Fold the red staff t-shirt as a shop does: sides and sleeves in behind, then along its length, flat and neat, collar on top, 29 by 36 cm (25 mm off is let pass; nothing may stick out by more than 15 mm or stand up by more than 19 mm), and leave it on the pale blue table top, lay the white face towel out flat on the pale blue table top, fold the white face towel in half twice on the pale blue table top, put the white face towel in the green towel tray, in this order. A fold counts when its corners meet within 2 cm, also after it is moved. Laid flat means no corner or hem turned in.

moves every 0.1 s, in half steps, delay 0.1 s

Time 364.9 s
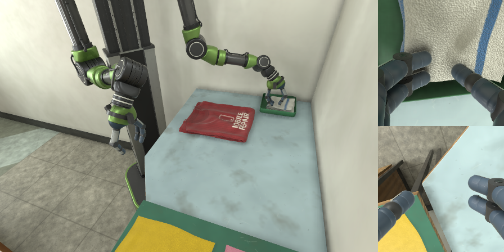C537 R446616381500600500557500582056t500463645i512536647m488536647e397579456 L612657502516598493588483456020t500520646i512482647m488482646e505578514

L498514501
L498512501
L499508502
hold
L498502501
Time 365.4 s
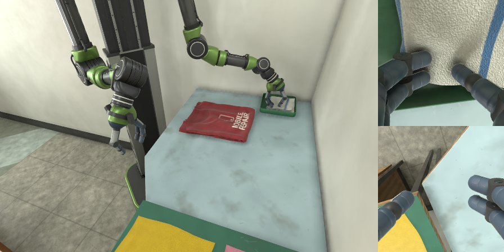C537 R446616381500600500557500582056t500463645i512536647m488536647e397579456 L612660502516598493588482456020t500520646i512482646m488482646e507578514

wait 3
L498498501
L498494501m500500501
hold
L497496503
L495498504
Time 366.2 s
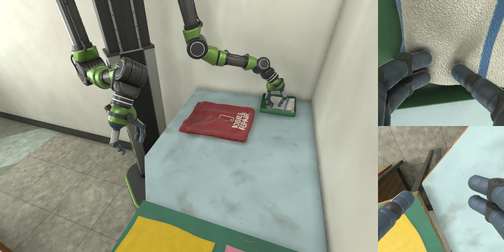C537 R446616381500600500557500582056t500463645i512536647m488536647e397579456 L612659502516598493588482456020t500520646i512482646m488482647e506578514

L493498504i500499501m500499500
L491498505
L489498505
L489500505
L491500505
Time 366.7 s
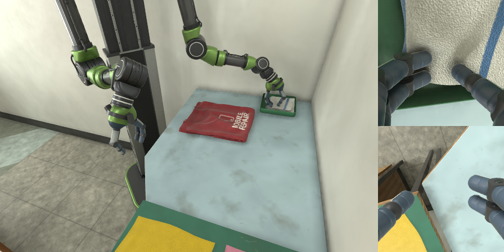C537 R446616381500600500557500582056t500463645i512536647m488536647e397579456 L611659503516598493588482456020t500520646i512482647m488483647e505578514

L492500502m500498500
L492498502
hold
Li500498500
Lm500498501
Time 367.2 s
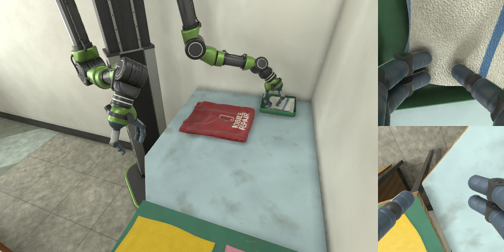C537 R446616381500600500557500582056t500463645i512536647m488536647e397579456 L610659503516598493588482456020t500520646i512482647m488482646e504578514

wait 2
L498496501i500499500
L498494501
hold
L500496500
L502498501i500501500
L504498501m500499500
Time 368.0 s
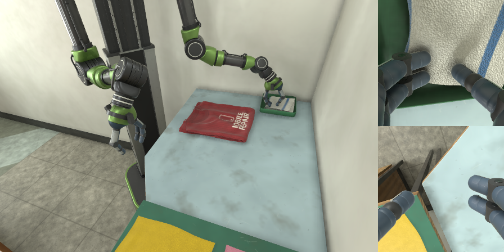C537 R446616381500600500557500582056t500463645i512536647m488536647e397579456 L610659503516598493588482456021t500520646i512481647m488482647e504579514

L504498501
L504498499
L504498499
L504498499
L504498499m500501500
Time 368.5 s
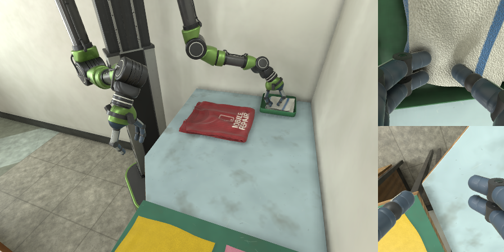C537 R446616381500600500557500582056t500463645i512536647m488536647e397579456 L611659503516598493588482456021t500520646i512482647m488480647e505578514

hold
hold
Lm500501500
hold
Lm500502499
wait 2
L498494501m500500501
L500488500m500500501
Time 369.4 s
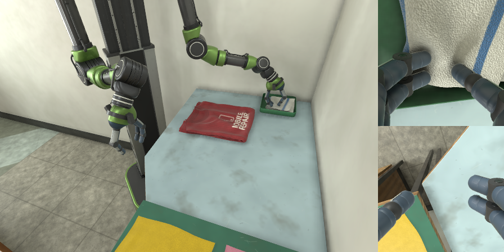C537 R446616381500600500557500582056t500463645i512536647m488536647e397579456 L612659503516598493588482456020t500520646i512482647m488483646e506578514

L502478499501500502500
L507474496502500506500
L515478489506500513500
L523488480508500520500
L527498477509500524500
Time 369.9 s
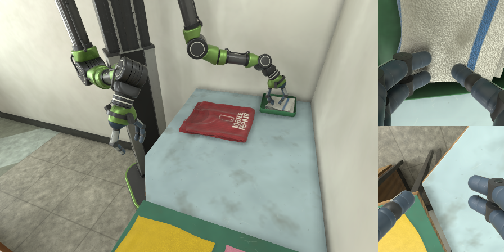C537 R446616381500600500557500582056t500463645i512536647m488536647e397579456 L613655502513599494589485456020t500520646i512482647m488482647e507578514

L525502480509500522500
L518500484507500517500
L512498490505500511500
hold
L499498498
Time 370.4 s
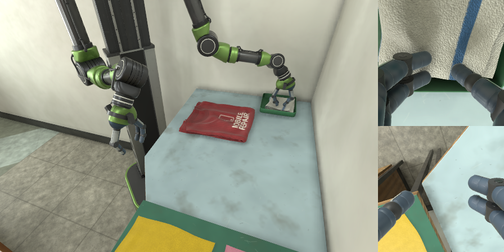C537 R446616381500600500557500582056t500463645i512536647m488536647e397579456 L618656498499600501590501456020t500519646i512482647m488482647e520575512

hold
hold
hold
L498500501
L498502501
L498506501
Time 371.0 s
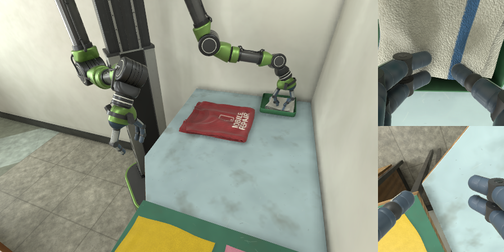C537 R446616381500600500557500582056t500463645i512536647m488536647e397579456 L618656498498600501590502456020t500519646i512482647m488482647e521574511

L498510501
L498514501
L498516501
L498512501
L498508501
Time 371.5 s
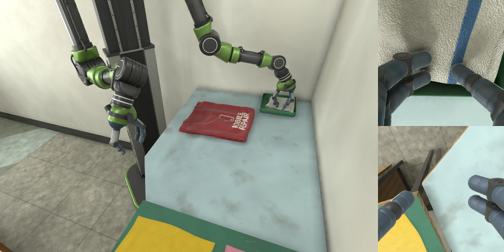C537 R446616381500600500557500582056t500463645i512536647m488536647e397579456 L618658498498600501590502456020t500519646i512482647m488482647e522574511

hold
hold
L500498500
L502498501
L504498501
L504498501
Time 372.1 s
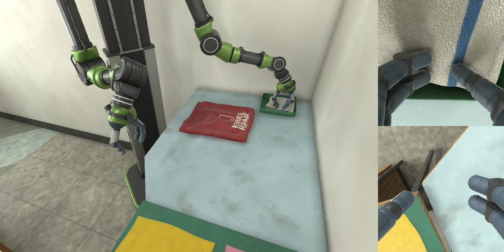C537 R446616381500600500557500582056t500463645i512536647m488536647e397579456 L619660498498600501590502456020t500519646i512482647m488482647e523573511

hold
L500498500
hold
Lm500499499
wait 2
L498496501t500500499
hold
L500496500
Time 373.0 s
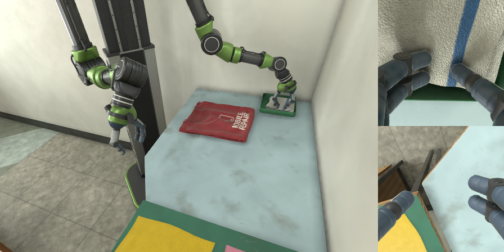C537 R446616381500600500557500582056t500463645i512536647m488536647e397579456 L620660498498600501590502456020t500519645i512482647m488482646e524573511

Lm500501500
L502496499i500501499m500501500
L502498499t500495499i500505499m500504499
L504498499t500490497i500509497m500507498
L504498499t500488496i500510497m500509497
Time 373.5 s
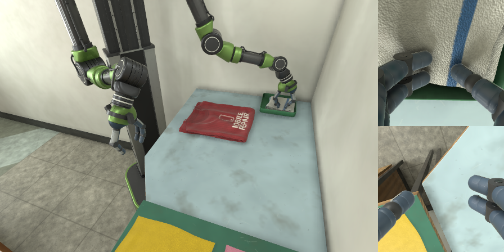C537 R446616381500600500557500582056t500463645i512536647m488536647e397579456 L620659497498600501590502456018t500518645i512483646m488482646e524573511

L504498499t500493497i500506498m500506498
L502498499t500499500i500502500m500502500
Lt500511504i500491503m500493503
Lm500492503
Li500492502
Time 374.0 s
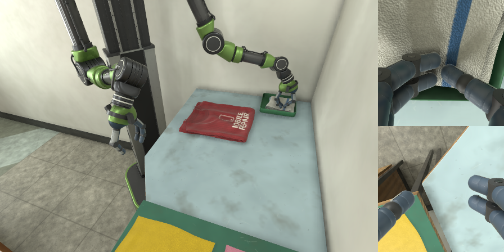C537 R446616381500600500557500582056t500463645i512536647m488536647e397579456 L621659497498600501590502456004t500511642i512490645m488488645e526572511

hold
hold
hold
L498500501
L498504501
L498506501
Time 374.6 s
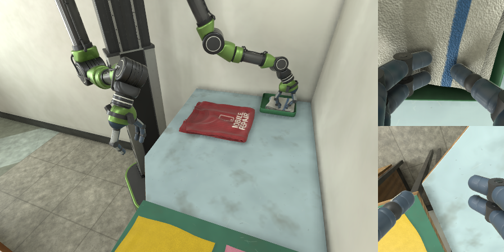C537 R446616381500600500557500582056t500463645i512536647m488536647e397579456 L621659497498600501590502456019t500519645i512482646m488483647e526572511

L498506501
L497504503
hold
L495500504
L493500504t500501501
